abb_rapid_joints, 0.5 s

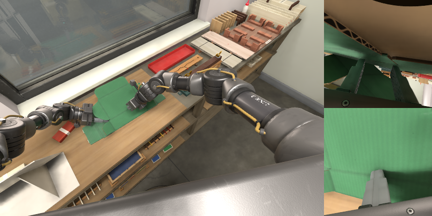R joints 65 4 -97 59 -34 -6 93, 606 74 60, 24 55 -80, 71 -66 -24, 0. L joints 58 25 -113 35 -2 63 -131, 593 208 29, 2 -87 -49, 100 2 1, 46. Torso joints 853. Base. Head -11 56. Camera 114 -14 737, 55 -10 -83, -18 -98 0
T_ROB_R: MoveAbsJ [64.8,4.2,-96.7,58.7,-33.7,-5.6,93.2], vmax, fine, tool0;
T_ROB_R: g_MoveTo 0.0;
T_ROB_L: MoveAbsJ [58.1,25.5,-112.7,34.6,-2.3,62.8,-130.5], vmax, fine, tool0;
T_ROB_L: g_MoveTo 45.9;
Set_torso [852.5];
Set_base [0.0,0.0,0.0];
Set_head [-10.6,55.9];

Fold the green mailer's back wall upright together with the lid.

T_ROB_R: MoveAbsJ [64.2,2.9,-97.3,55.7,-34.6,-3.9,92.9], vmax, fine, tool0;
T_ROB_L: MoveAbsJ [57.7,24.5,-113.4,32.7,-2.6,63.1,-130.5], vmax, fine, tool0;
Set_torso [851.0];
Set_base [-0.1,0.0,0.0];
